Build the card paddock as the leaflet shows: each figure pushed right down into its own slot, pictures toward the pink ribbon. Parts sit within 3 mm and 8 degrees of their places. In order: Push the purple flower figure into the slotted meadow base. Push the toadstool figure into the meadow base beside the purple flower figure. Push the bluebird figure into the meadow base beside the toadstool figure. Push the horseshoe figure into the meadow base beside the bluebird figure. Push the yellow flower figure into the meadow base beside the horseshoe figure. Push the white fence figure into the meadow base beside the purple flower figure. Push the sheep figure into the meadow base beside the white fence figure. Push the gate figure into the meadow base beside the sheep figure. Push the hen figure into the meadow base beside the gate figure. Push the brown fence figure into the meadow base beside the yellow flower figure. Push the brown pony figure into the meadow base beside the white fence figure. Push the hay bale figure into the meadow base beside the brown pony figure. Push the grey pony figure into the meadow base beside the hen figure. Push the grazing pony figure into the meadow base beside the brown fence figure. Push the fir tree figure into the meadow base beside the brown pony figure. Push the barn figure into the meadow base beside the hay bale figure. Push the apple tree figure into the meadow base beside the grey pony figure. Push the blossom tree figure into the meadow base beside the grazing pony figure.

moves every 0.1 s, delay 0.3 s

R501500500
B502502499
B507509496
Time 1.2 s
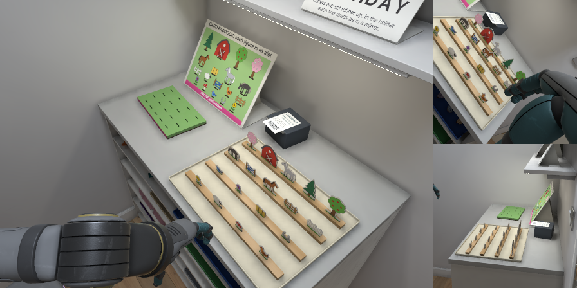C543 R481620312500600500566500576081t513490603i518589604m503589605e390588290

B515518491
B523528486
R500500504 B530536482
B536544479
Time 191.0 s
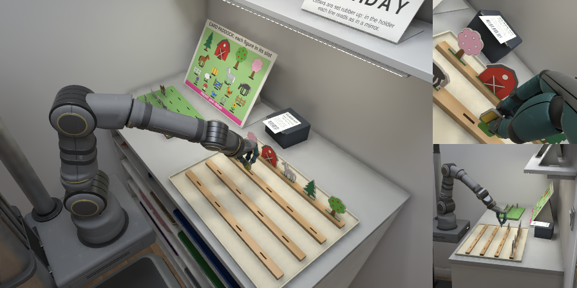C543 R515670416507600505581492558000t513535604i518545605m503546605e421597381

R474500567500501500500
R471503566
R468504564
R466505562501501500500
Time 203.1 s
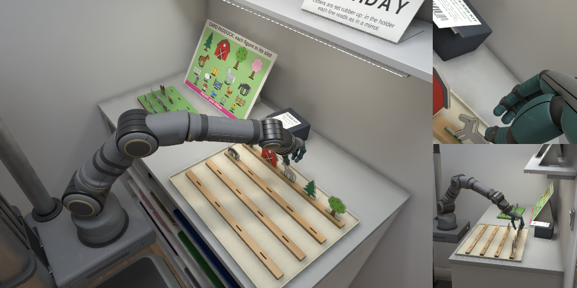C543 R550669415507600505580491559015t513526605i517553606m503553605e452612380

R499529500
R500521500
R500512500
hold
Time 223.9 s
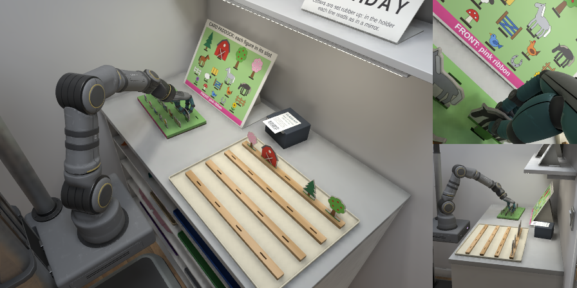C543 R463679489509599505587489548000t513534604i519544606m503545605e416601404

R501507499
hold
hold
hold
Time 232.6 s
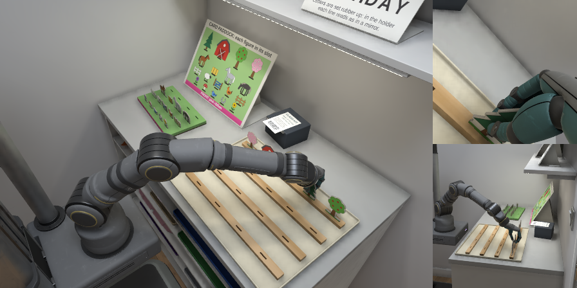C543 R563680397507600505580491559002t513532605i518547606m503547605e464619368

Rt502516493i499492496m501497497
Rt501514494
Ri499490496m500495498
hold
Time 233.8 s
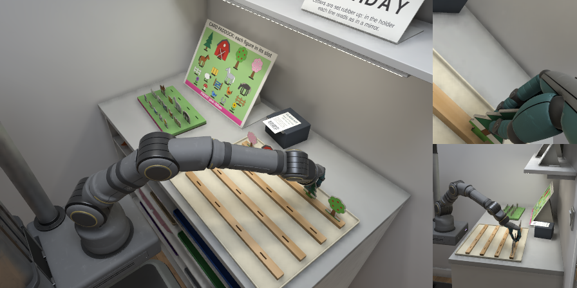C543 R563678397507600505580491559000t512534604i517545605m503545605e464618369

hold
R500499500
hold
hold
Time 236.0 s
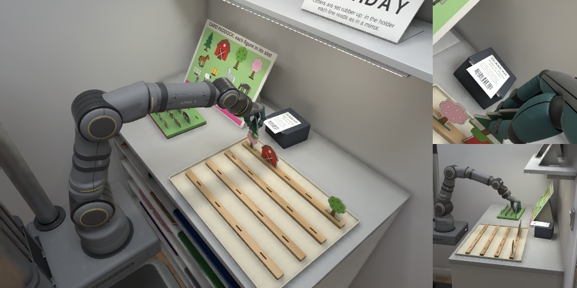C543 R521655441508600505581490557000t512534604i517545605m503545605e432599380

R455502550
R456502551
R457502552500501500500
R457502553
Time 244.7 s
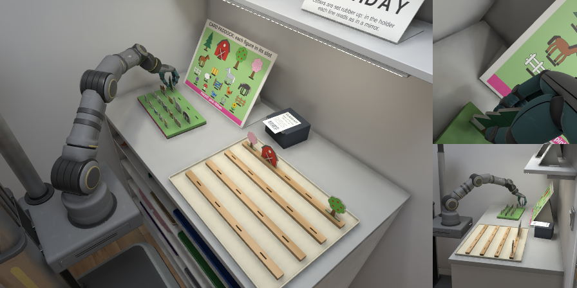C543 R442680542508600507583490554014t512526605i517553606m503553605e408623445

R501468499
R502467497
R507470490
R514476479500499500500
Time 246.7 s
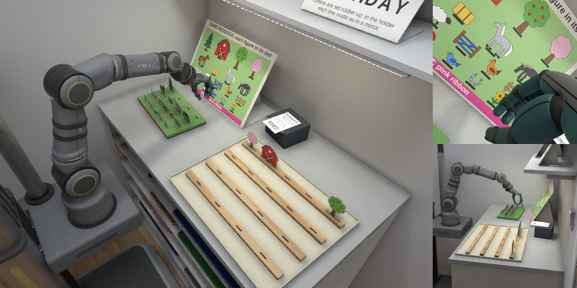C543 R485658481507600506582491557014t512526605i517553606m503553605e409598405

R552506450499499499500
R552506450
R552506451
R552506451500499500500
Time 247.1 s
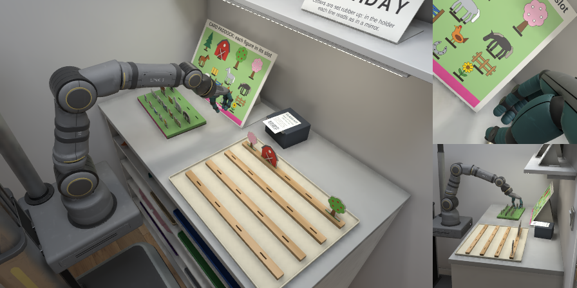C543 R502660464507600506581491557014t512526605i517553606m503553605e415599403

R552505452
R550505454500499500500
R544505459
R536506467
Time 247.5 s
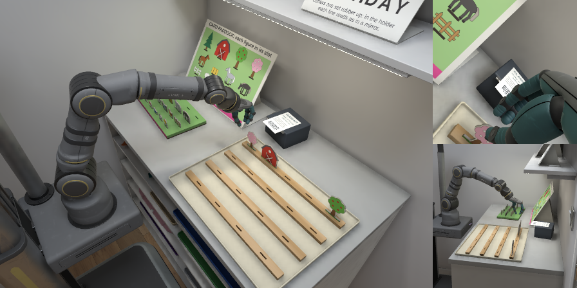C543 R517662450507600505581491558014t512526605i517553606m503553605e423602402

R524507477
R515507486
hold
hold
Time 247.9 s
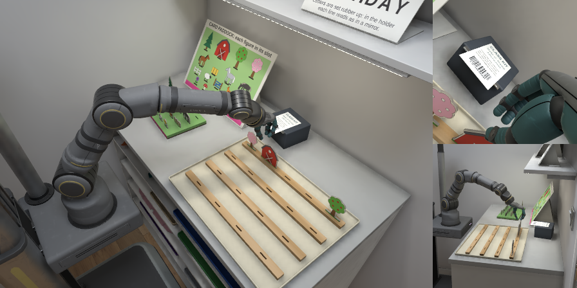C543 R533664436506600506580491559014t512526605i517553606m503553605e435609399

hold
hold
hold
hold
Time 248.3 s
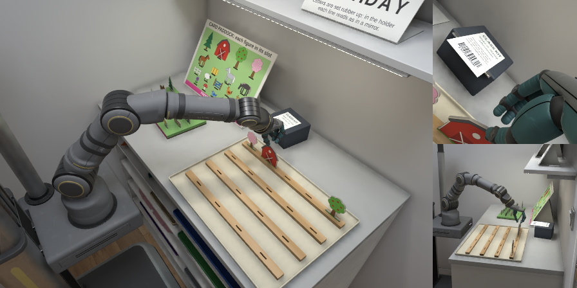C543 R537665432507600506580491559014t512526605i517553606m503553605e438611397

R500500501
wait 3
R499508500
R499517500
R499527500
R500532500
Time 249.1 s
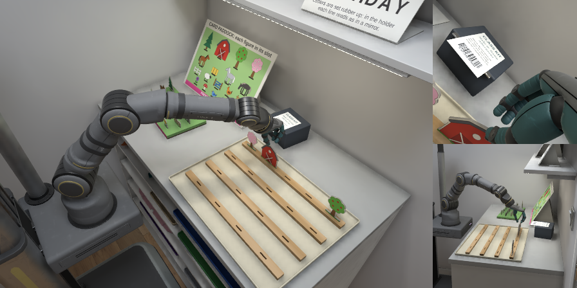C543 R537666432507600506580491559014t512526605i517553606m503553605e438611398

R500529500
R500522499
R500512500
hold
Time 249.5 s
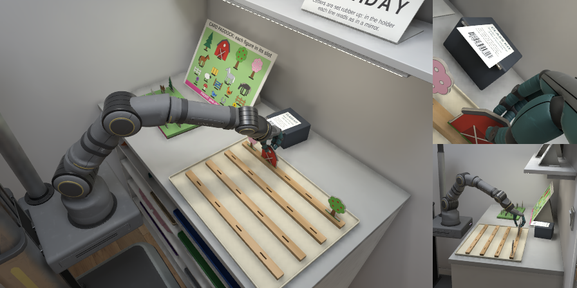C543 R537674432507600506580491559014t512526605i517553606m503553605e439612397

hold
hold
Rt500503500i500496500m500498500
Rt500506500i500494500m500495500
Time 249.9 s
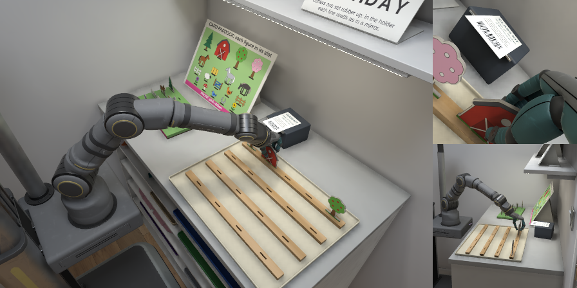C543 R537679432507600506580491559014t512526605i517553606m503553605e440613397

Ri500494500
Rt500505500i500494500m500495500
Rt500505500i500494500m500495500
Rt500505500m500495500
Rt500502499m500500499
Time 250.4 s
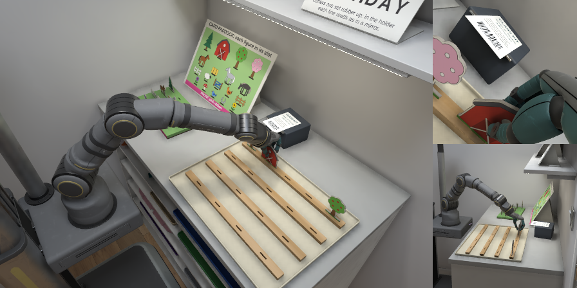C543 R537679432507600506580491559003t512532605i517547606m503548605e440613397

Rt501507497i500494498m500499499
Rt502512495i499491496m500498498
Rt502515494i499490496m500496498
hold
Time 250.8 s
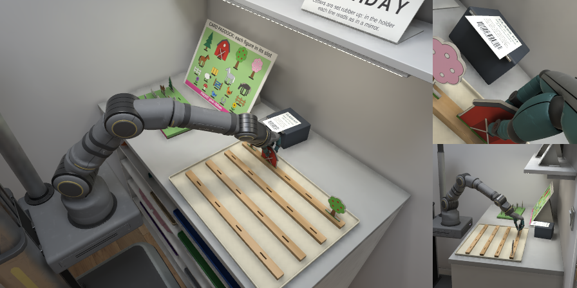C543 R537679432507600506580491559000t512532605i518545606m503546605e440613397

hold
Ri499489496
R500497500
R500493500
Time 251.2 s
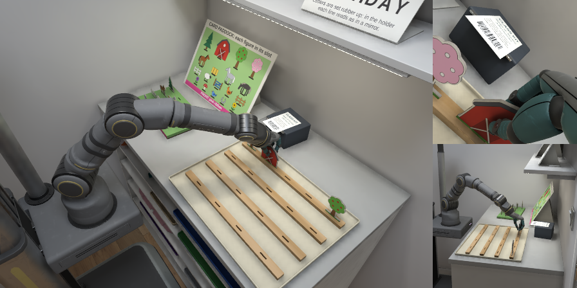C543 R537679432507600506580491559000t513534604i518544606m503546605e440613397

R500487500
R500483500
R500483500
R500485499
hold
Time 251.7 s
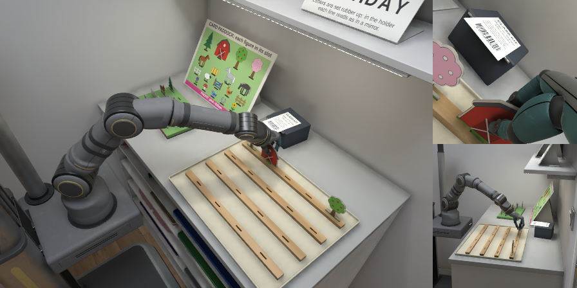C543 R537677432507600506580491559000t512534604i517544606m503545605e440613397

hold
hold
hold
R500490500
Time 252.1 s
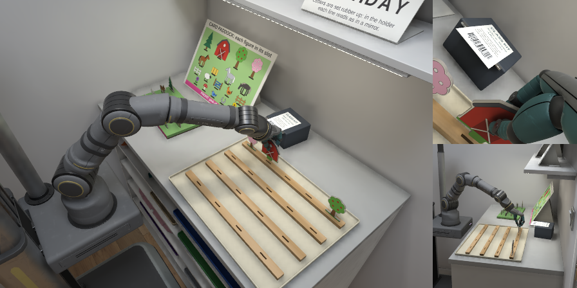C543 R537672432507600506580491559000t512534604i517544606m503546605e439612397

R500479500
R500464500
R499455502500501500500
R492453508
R483459516500502500500
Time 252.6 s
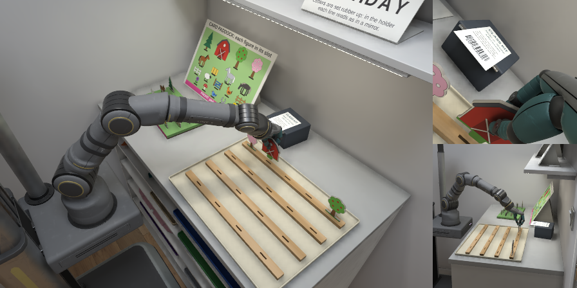C543 R537669432507600505580491559000t512534604i517544606m503546605e438611397

R470479528
R460499537
R452508544500501501500
R449506547500502501500
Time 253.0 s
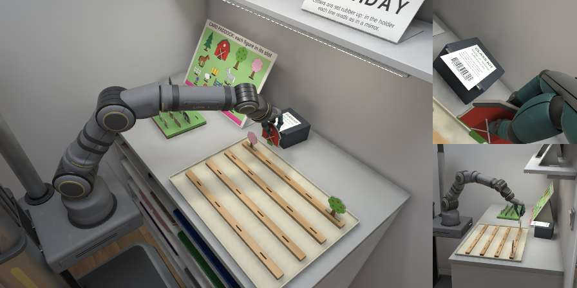C543 R534655434507600505581491558000t512534604i517544606m503546605e435609399

R449501548
R449500548
R450499549501501501500
R450499550
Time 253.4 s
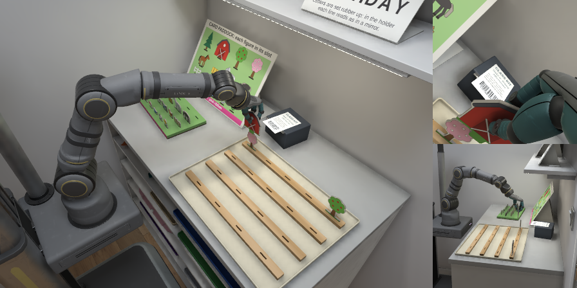C543 R519655448507600505582491557000t512534604i517544606m503546605e423602401

R452499551501502501500
R453499552
R455499553500502500500
R455499554
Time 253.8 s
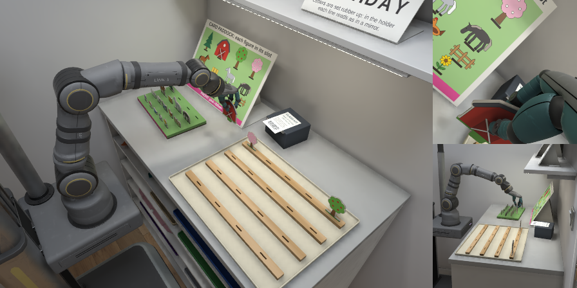C543 R500654466507600506583491555000t512534604i517544606m503546605e411598403

R457499555
R458499556501501501500
R459499557501502501500
R460499557
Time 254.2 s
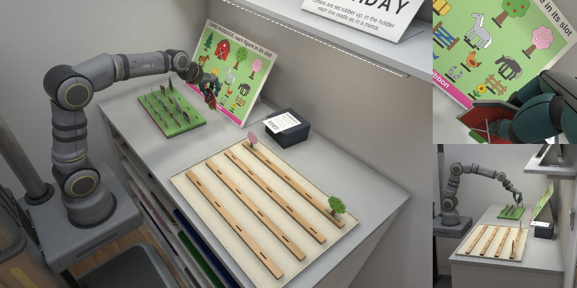C543 R485654481507600506584491554000t512534604i517544606m503546605e409598405

R460499557501502500500
R461499558
R461501558501502500500
R463506555e505522540
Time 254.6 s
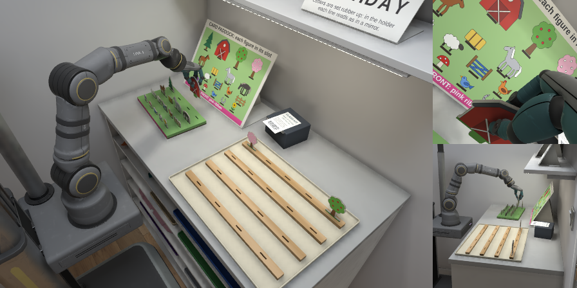C543 R471654500506600506585492552000t512534604i517544606m503546605e409600413

R472522543
R482538527501501500500
R492546512
R497542504501501500500
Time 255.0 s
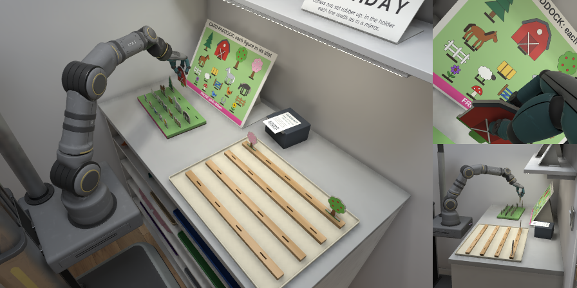C543 R457654519506600506586491550000t512534604i517544606m503546605e410606426

R500530500t501513495
R501519499
R501509499
R501504499
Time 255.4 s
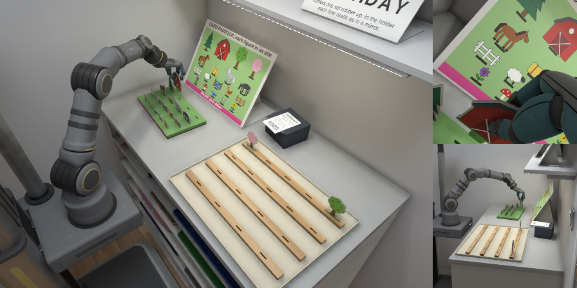C543 R452668527507600507587491549000t512534604i517544606m503546605e411610432

hold
hold
hold
hold
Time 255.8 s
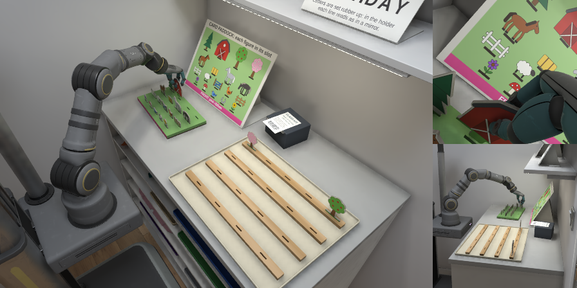C543 R452673527506600507587491549000t512534604i517544606m503546605e411611433

hold
R501499499
R501499498
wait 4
R501501499500501500500
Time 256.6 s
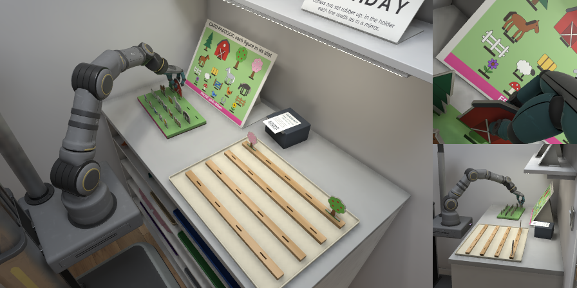C543 R452673526506600507587491549000t512534604i517544606m503546605e411611433

R501503499
R501505500500502500500
R501506500
R501507500
R501507499
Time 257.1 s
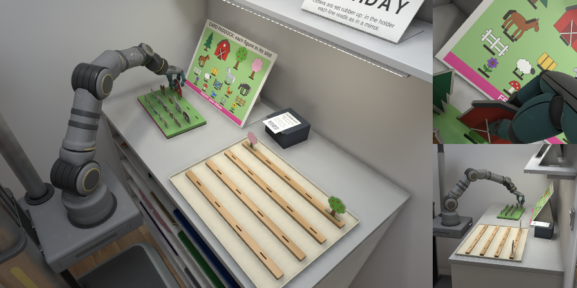C543 R452673526507600507587491548000t512534604i517544606m503546605e410611433

R501507499
R501507499
R501507500
R500506500
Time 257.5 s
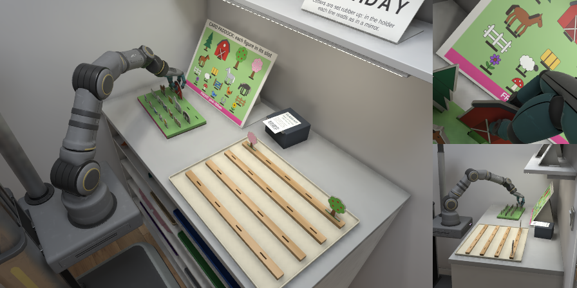C543 R452676526507600507588491547000t512534604i517544606m503546605e410612434

R500504499
hold
R501500499
hold
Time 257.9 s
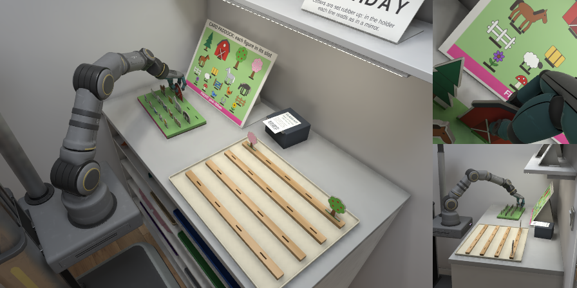C543 R452678526507600507588491547000t512534604i517544606m503546605e411612434

hold
Rt501509497i500492497m500498499
Rt500503499i500498499m500499500
Rt500499500i500501500m500501500
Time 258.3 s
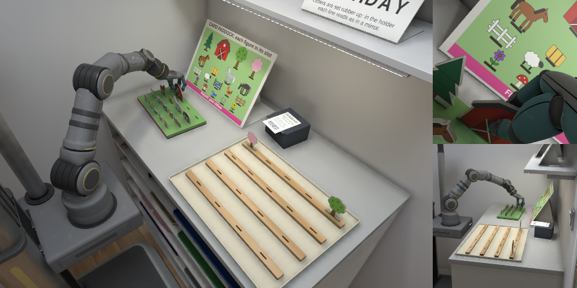C543 R452679526507600507588491547000t512534604i517544606m503546605e410612435

Rt500499500i499501500m500501500
Rt500498500i499502500m500502500
Rt500498500i500502500m500503500
Rt500494500i500508500m500506500
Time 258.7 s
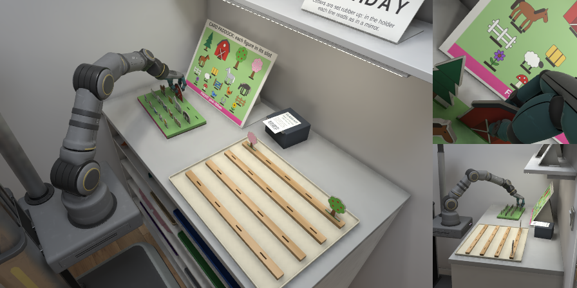C543 R452679526507600507588491547002t512532605i517545606m503547605e410612435

Rt501495500
Ri500506499
Ri501502499
hold
hold
